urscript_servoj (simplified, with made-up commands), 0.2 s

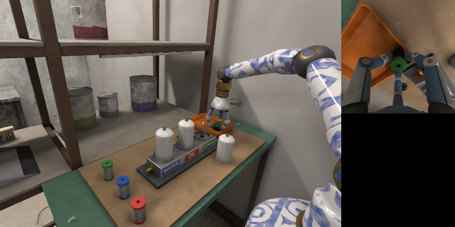R joints 59 55 50 73 -41 70 -116, 538 -302 68, 0 1 -100, -29 96 1, 33, tips 0 -23 146, 22 12 146, -23 13 146. Torso joints 471. Base. Camera 151 445 460, 64 -67 -38, -72 -70 3
servoj([1.0379, 0.9616, 0.8693, 1.2799, -0.7182, 1.2197, -2.0169])
rq_move(195)
set_thumb([0.000, -0.023, 0.146])
set_index([0.022, 0.012, 0.146])
set_middle([-0.023, 0.013, 0.146])
set_torso([0.471])
set_base([0.000, 0.000, 0.0000])

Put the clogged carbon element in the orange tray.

servoj([1.0381, 0.9405, 0.8804, 1.2646, -0.7035, 1.2518, -2.0334])
rq_move(168)
set_thumb([0.000, -0.034, 0.146])
set_index([0.031, 0.017, 0.146])
set_middle([-0.032, 0.018, 0.146])
